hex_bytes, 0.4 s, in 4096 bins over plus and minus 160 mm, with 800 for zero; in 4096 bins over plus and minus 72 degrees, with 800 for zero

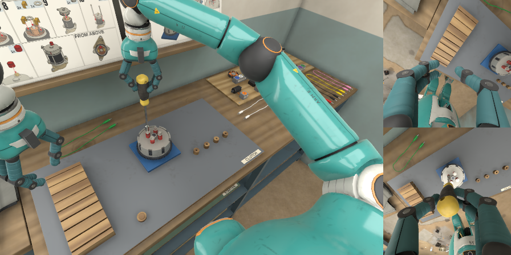R -110 369 500, -2 100 0, 97 2 24, 24, tips 0 -21 145, 12 21 146, -12 19 146. L -271 400 231, 0 100 0, 39 0 92, 30, tips 0 24 145, 12 -23 147, -12 -23 147. Base. Camera 692, 7 73 68, 100 -9 0

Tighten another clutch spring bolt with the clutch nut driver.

8078058077F981EC39EE4800800800800800800800800800800800800800800800C41800800800800800800800800800800800800
